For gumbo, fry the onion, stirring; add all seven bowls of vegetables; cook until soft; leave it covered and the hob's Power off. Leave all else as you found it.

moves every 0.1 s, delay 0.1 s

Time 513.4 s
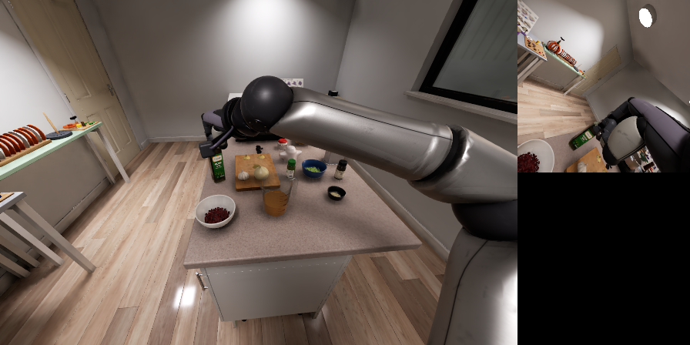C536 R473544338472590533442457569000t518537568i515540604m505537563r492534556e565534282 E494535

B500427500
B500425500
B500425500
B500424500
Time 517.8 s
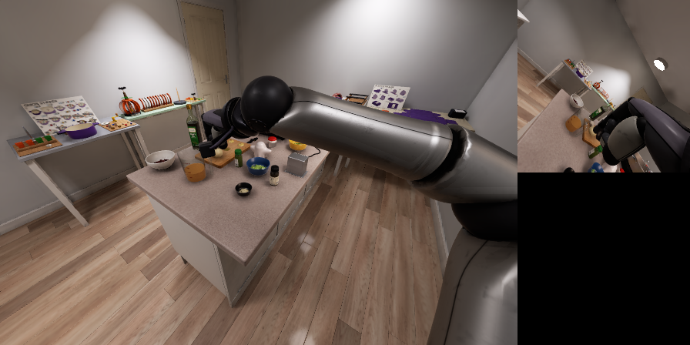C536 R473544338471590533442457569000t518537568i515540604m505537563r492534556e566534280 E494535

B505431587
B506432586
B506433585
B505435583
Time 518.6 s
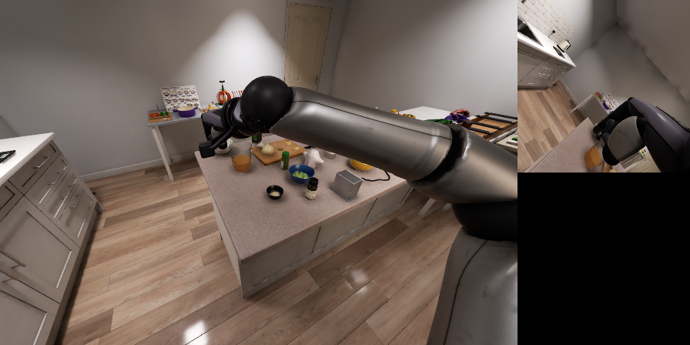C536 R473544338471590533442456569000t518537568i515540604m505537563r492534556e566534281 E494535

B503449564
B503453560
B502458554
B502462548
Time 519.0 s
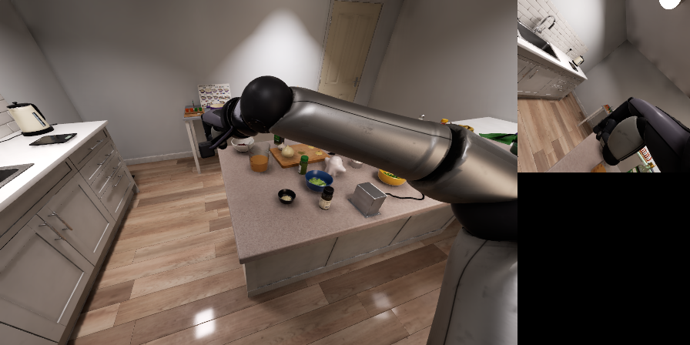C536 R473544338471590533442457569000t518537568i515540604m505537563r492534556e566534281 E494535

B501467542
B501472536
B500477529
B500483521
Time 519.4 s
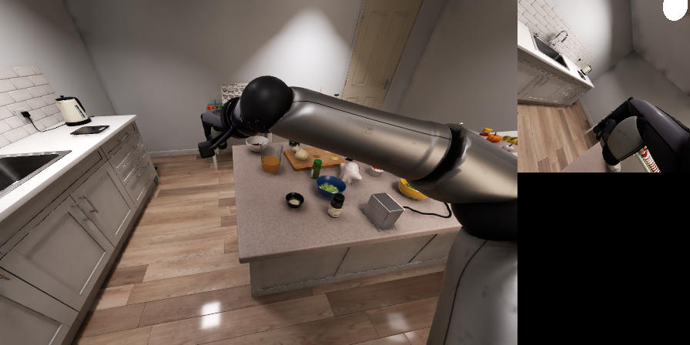C536 R473544338471590533442457569000t518537568i515540604m505537563r492534556e567534281 E494535

B500488514
B500494507
B500497503
B501495500
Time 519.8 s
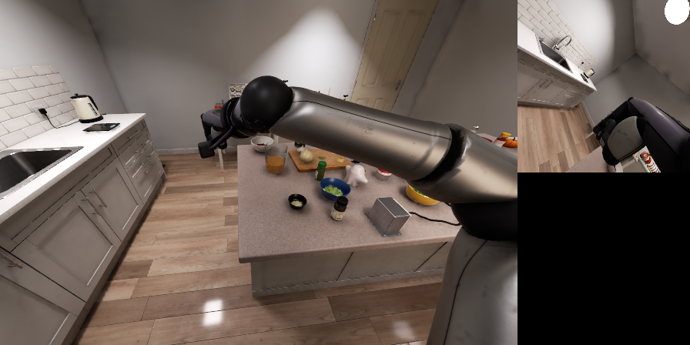C536 R473544338471590533442457569000t518537568i515540604m505537563r492534556e567534282 E494535

B502488500
B502481500
B503475500
B504470499
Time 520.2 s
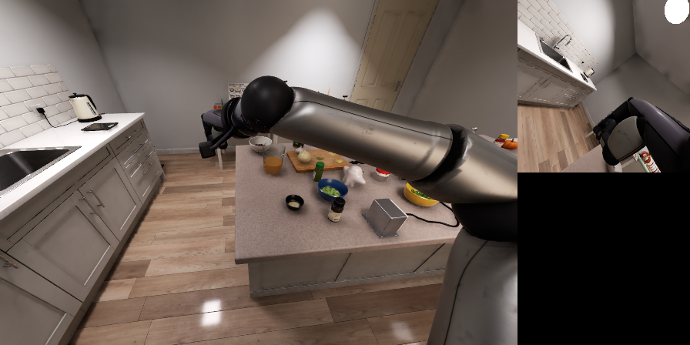C536 R473544338472590533442457569000t518537568i515540604m505537563r492534556e567534282 E494535

B504464500
B504459500
B505454500
B506449499
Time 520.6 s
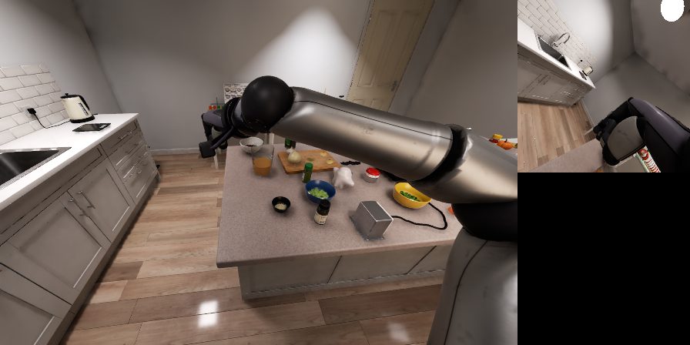C536 R474544338472590533442457569000t518537568i515540604m505537563r492534556e566534282 E494535

B507444500
B507440500
B508437500
B508434499
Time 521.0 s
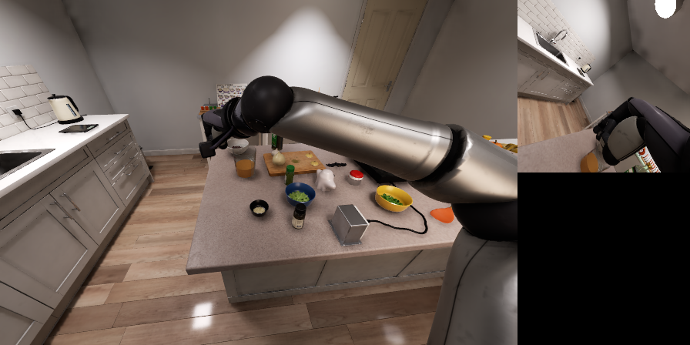C536 R473544338471590533442457569000t518537568i515540604m505537563r492534556e565534281 E494535

B508431500
B508428500
B508426500
B509425499
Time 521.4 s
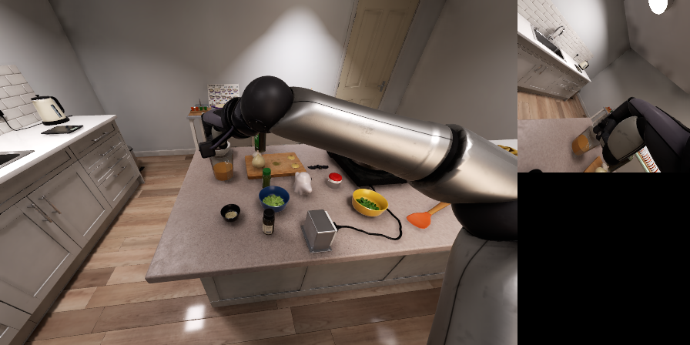C536 R473544338471590533442457569000t518537568i515540604m505537563r492534556e564534281 E494535

B509425499
B509425500
B509425500
B509425500
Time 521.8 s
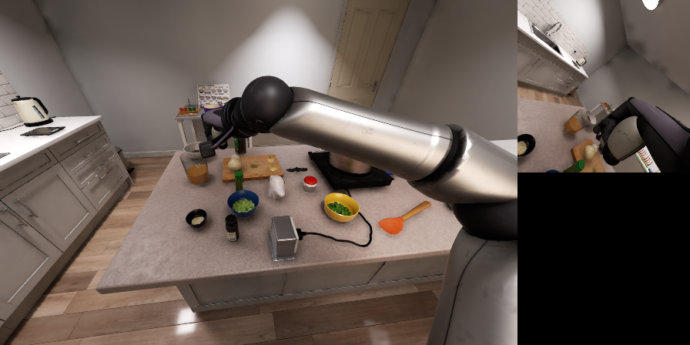C536 R473544338471590533442457569000t518537568i515540604m505537563r492534556e568534282 E494535

B508426499
B508428500
B508431500
B508433500
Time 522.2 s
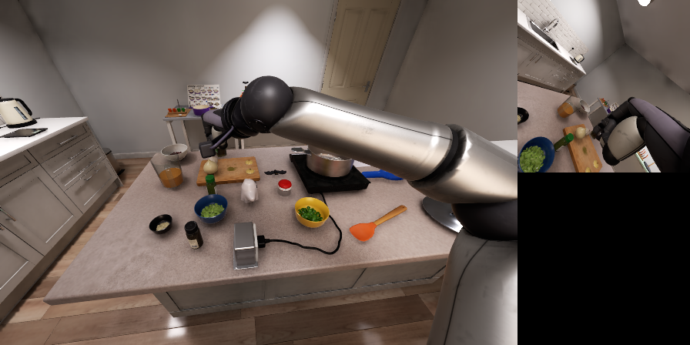C536 R473544338471590533442457569000t518537568i515540604m505537563r492534556e564534281 E494535

B507436499
B507440499
B507444500
B506448500
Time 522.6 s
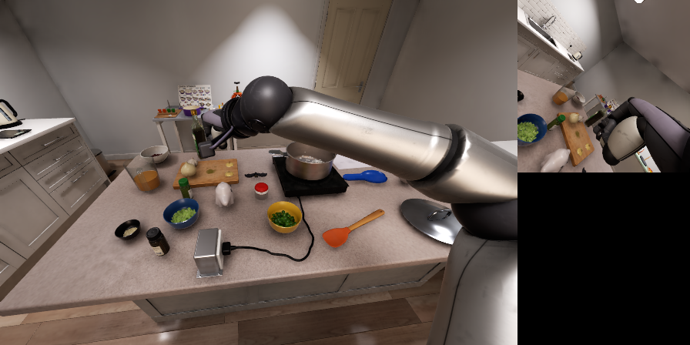C536 R473544338471590533442457569000t518537568i515540604m505537563r492534556e567534282 E494535

B505453500
B505458500
B505463500
B504469500
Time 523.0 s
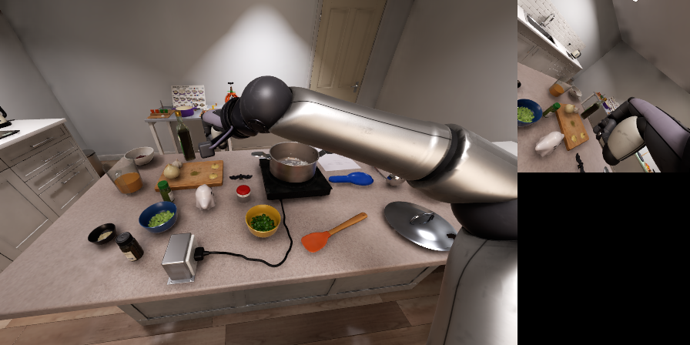C536 R473544338471590533442456569000t518537568i515540604m505537563r492534556e565534282 E494535

B503475500
B502481500
B501487500
B501493500
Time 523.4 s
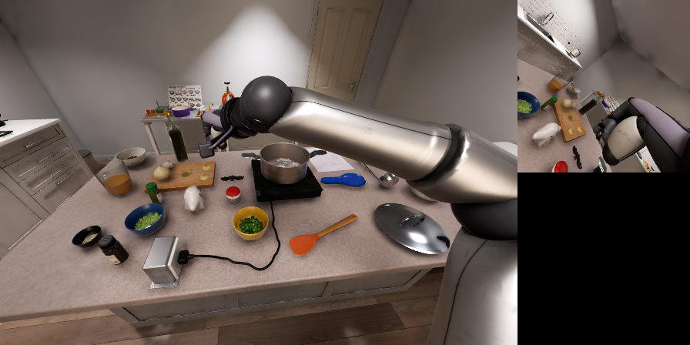C536 R473544338471590533442457569000t518537568i515540604m505537563r492534556e566534282 E494535

hold
hold
hold
hold
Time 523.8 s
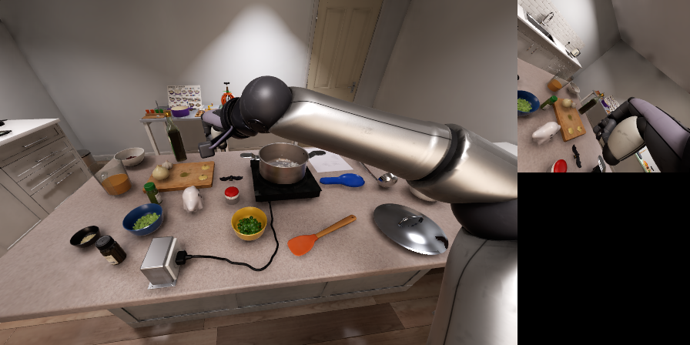C536 R473544338471590533442457569000t518537568i515540604m505537563r492534556e568534282 E494535

hold
R505503499
R512509498499501499500
R526518497497502498500
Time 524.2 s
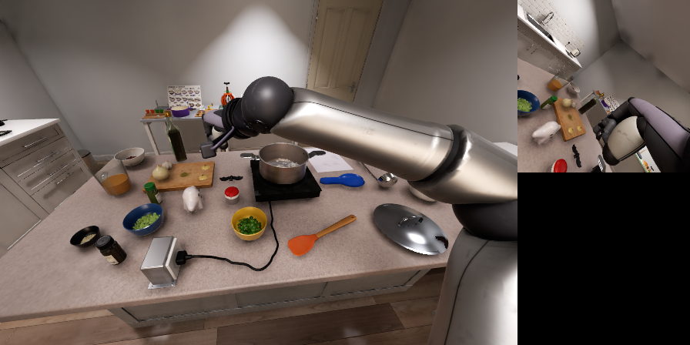C536 R474545338471590533442457569000t518537568i515540604m505537563r492534556e568534282 E494535

R539526496496503497500
R550534495495503496500
R556538494494503496500e543528485
R558540494494503496500e544533483
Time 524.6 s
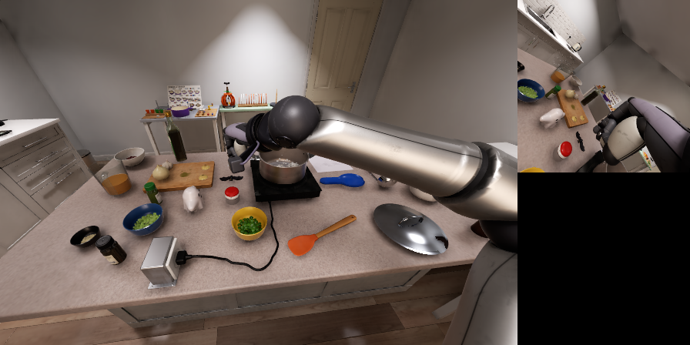C536 R486553337475592530442461572000t518537568i515540604m505537563r492534556e577538279 E494535

R559541494493503496500
R559541494494504496500
R559541493493504495500
R559541493494504495500
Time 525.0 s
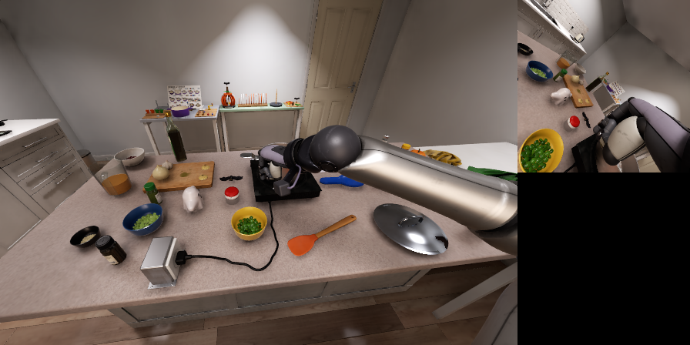C536 R505566335480595525444468576000t518537568i515540604m505537563r492534556e590548274 E494535

R559541494493503495500
R559541494494503495500
R559542494493504496500
R559542494494504496500
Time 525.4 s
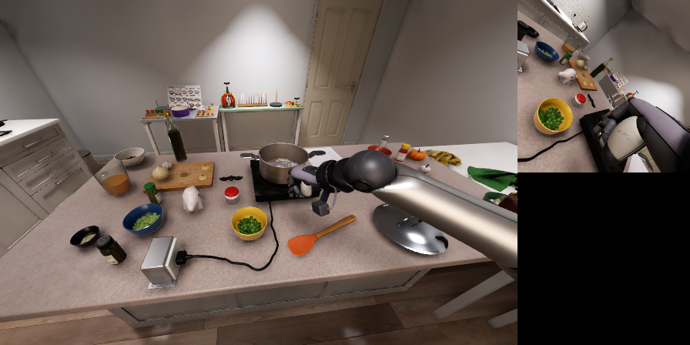C536 R524579334485597519445476580000t518537568i515540604m505537563r492534556e600560265 E494535

R559541494494504496500
R559541494494504495500
R559541494493503495500
R559541495493503495500
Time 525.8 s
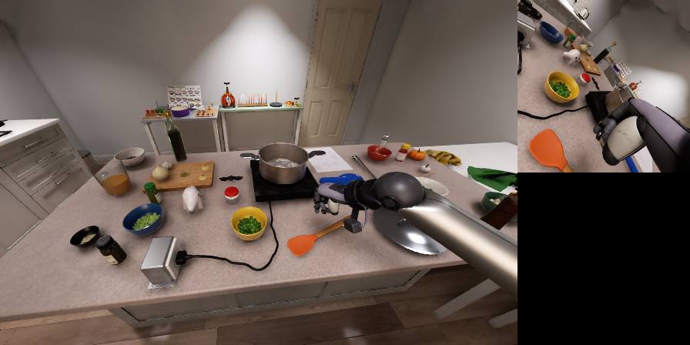C536 R543592332490599513448483584000t518537568i515540604m505537563r492534556e606573255 E494535

R559541495493504495500
R559541495494504495500
R559541494494504495500
R558540494494504496500
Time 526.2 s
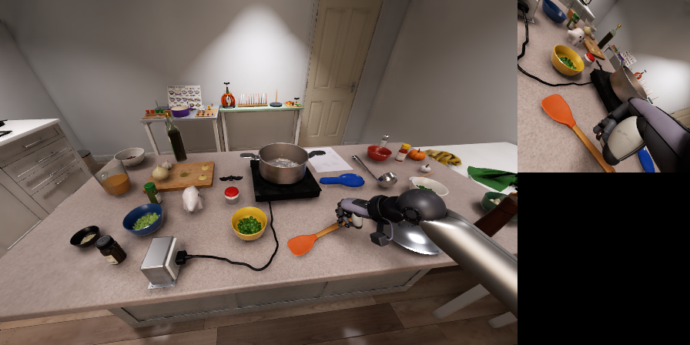C536 R561605331495600507451492587000t518537568i515540604m505537563r492534556e608583246 E494535

R555538495494503496500
R544531496495503497500
R532523497497502497500
R518513498
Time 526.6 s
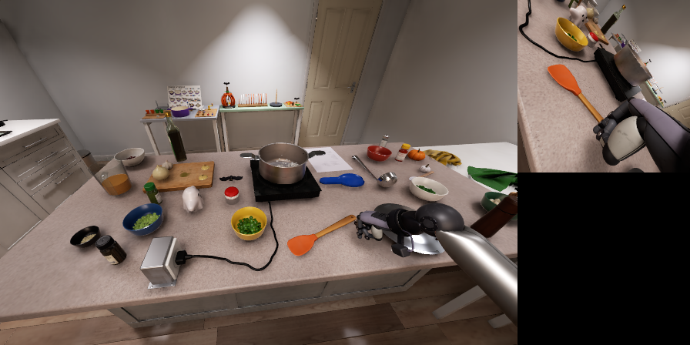C536 R578616329498600501453498588000t518537568i515540604m505537563r492534556e608589239 E494535

hold
hold
R500500500
hold
hold
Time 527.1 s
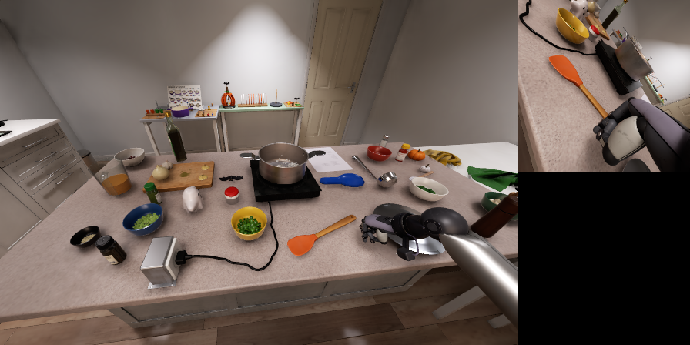C536 R581618329500600500454500589000t518537568i515540604m505537563r492534556e608590238 E494535

hold
R499499500
R499499501
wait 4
B504501500
